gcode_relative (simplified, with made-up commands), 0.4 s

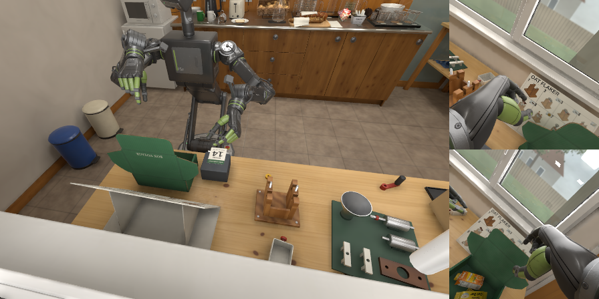R 624 16 385, 39 11 -91, 88 25 41, 36, tips 15 12 124, 15 82 125, 6 43 74, -10 40 66, -21 39 59. L 695 280 296, 59 -68 -43, -76 -65 0, 11, tips 15 -28 125, 15 -65 126, 6 -43 75, -10 -41 66, -22 -39 59. Base. Camera 1180 422 756, -69 -14 -71, -18 98 -2

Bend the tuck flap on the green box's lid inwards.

T1 G91 G1 X-0.5 Y-1.8 Z-51.1 A0.0 B0.0 C-0.5 S36.1
T2 G91 G1 X1.2 Y-0.8 Z-51.9 A0.0 B0.0 C0.0 S11.2
